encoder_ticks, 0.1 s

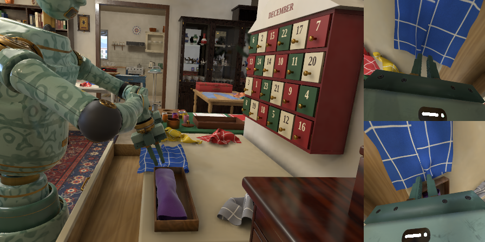R joints 79 33 -86 117 78 -107 27, 518 -107 784, 39 -1 -92, 92 1 39, 14. L joints 72 37 -78 120 77 -109 22, 514 127 786, 39 -2 -92, -92 1 -39, 14. Torso joints 224. Base. Camera 481 -964 1118, 12 97 -21, 99 -11 6
2948,2425,1070,3376,2933,835,2351,14,2869,2471,1162,3410,2922,811,2296,14,224,0,0,2048

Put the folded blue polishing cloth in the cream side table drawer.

2992,2414,1089,3331,3071,821,2316,14,2922,2454,1172,3367,3064,776,2289,14,224,0,0,2048
